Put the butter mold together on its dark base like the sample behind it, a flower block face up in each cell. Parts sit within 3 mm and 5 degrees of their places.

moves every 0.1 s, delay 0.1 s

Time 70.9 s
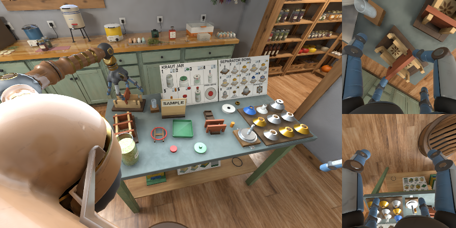C544 R651614283500600500421500561195t500390679i609500679m500609679r391500679e663587189 L421640446514599504497505400106t500562678i616500677m500437678r376500674e373566345 E537544

L500503500498500501500e508500509
L500504499e505502506
L500505499500500500500e503503504
L500503499
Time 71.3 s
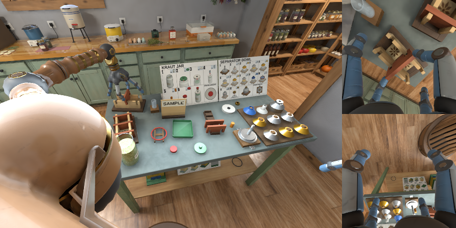C544 R650614283500600500421500561195t500390679i609500679m500609679r391500679e663587188 L421643446514599500497500400106t500562678i616500677m500437678r376500674e375567348 E537544

L500504498
L500503498
L499501499
L501501499500500503500
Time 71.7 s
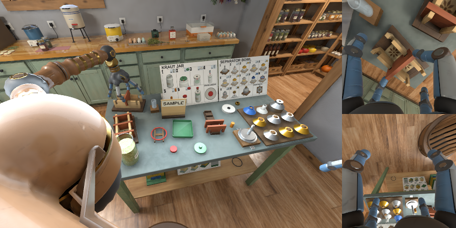C544 R650614283500600500421500561195t500390679i609500679m500609679r391500679e663587188 L421645446514599500497500400106t500562678i616500677m500437678r376500674e375568348 E537544

L503502499501500507500
L504502498501500508500
L503502498500500508500
L502503499500500506500
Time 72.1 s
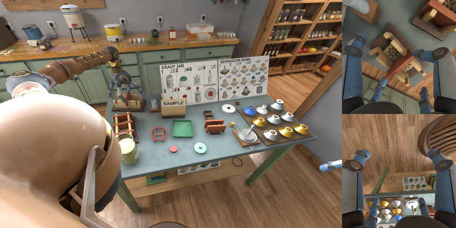C544 R650614283500600500421500561195t500390679i609500679m500609679r391500679e663587188 L421646446506600500497501400106t500562678i616500677m500437678r376500674e377566350 E537544

L501504499500500503500
L500504498
L500504498
L500504499
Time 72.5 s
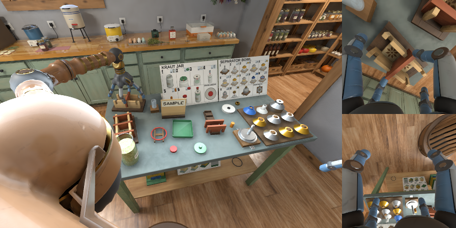C544 R650614283500600500421500561195t500390679i609500679m500609679r391500679e663587188 L422649446500600500497500400106t500562678i616500677m500437678r376500674e378566351 E537544

L500504499e503501503
L500504498e503500503
L500504498
L500503499
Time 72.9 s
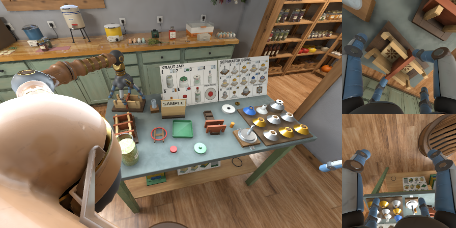C544 R650614283500600500421500561195t500390679i609500679m500609679r391500679e663587188 L422652446500600500497500400106t500562678i616500677m500437678r376500674e379567352 E537544

L500500499
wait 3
Lt500489498m500517497r497500498
L500500499t500499500m500501500r499500500
Lt500501500m500499500
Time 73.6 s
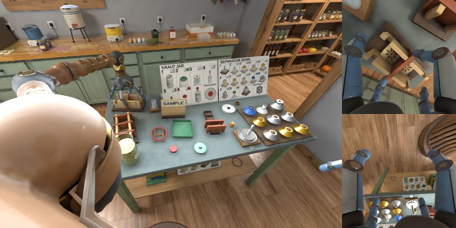C544 R650614283500600500421500561195t500390679i609500679m500609679r391500679e663587188 L422652446500600500497500400107t500563678i616500677m500437678r376500674e379567352 E537544

L500499498t500501500m500499500
Lt500501500m500498500r500500501
L500497499t500502500i502500499m500498500
L501491499t500508500i514500492m500493500r490500493
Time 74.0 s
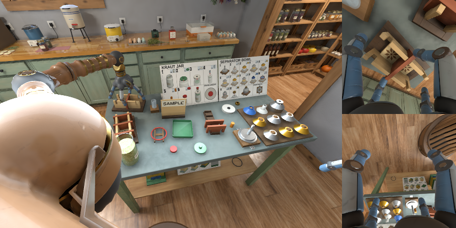C544 R650614283500600500421500561195t500390679i609500679m500609679r391500679e663587188 L422652446500600500497500400111t500565679i616500677m500434678r375500674e379567351 E537544

L501484498t500506500i520500489r491500494
L500472498500502500500i520500488m500496500r484500488
L500461498500504500500i515500489r489500492e502479501
L502453498500506500500r491500493e503475501
